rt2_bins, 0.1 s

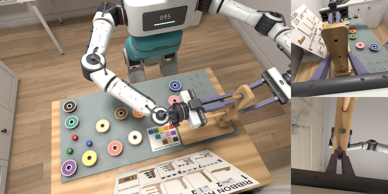R 579 105 263, 1 100 2, -100 0 2, 13. L 579 176 196, 0 -82 -57, -100 0 0, 60. Base. Camera 779 -252 799, -47 12 -88, 25 97 -1

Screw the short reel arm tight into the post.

0 128 128 128 128 165 129 199 128 128 128 128 128 128 156 128 128 128
